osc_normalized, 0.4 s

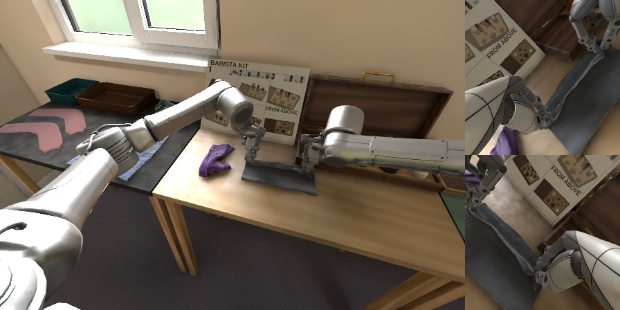R 686 -74 46, -19 -4 -98, 95 24 -19, 0, tips 18 48 132, 26 60 135, 6 58 134, -11 47 60. L 680 129 50, -19 5 -98, -94 29 20, 0, tips 18 -48 134, 27 -54 136, 5 -48 134, -11 -47 60. Base. Head 17 41. Camera 137 25 551, 71 22 -66, 29 -96 0

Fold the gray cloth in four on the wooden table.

[-0.026, -0.002, -0.066, 0.000, 0.000, 0.000, 1.00, 0.000, 0.000, 0.000, 0.000, 0.000, 0.000, 0.000, 0.000, 0.000, 0.000, 0.000, 0.000, -0.042, -0.002, -0.081, 0.000, 0.000, 0.000, 0.99, 0.000, 0.000, 0.000, 0.000, 0.000, 0.000, 0.000, 0.000, 0.000, 0.000, 0.000, 0.000, 0.000, 0.000, 0.000, 0.000, 0.000]
